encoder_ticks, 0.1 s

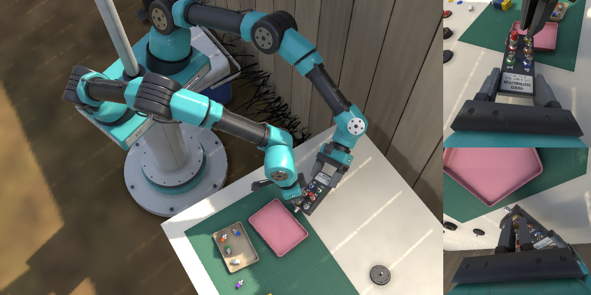R joints -19 55 78 -31 40 -14, 785 -40 105, 28 8 -96, -78 61 -18, 10. L joints -1 63 54 47 61 56, 809 72 80, 14 -86 -48, -96 1 -29, 60. Camera 1122 -541 1585, -37 29 -88, 74 67 -10
1833,2676,2931,1693,2506,1884,10,2032,2770,2658,2584,2744,2688,60

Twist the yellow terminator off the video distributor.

1832,2673,2933,1693,2507,1881,0,2033,2772,2652,2588,2755,2686,50
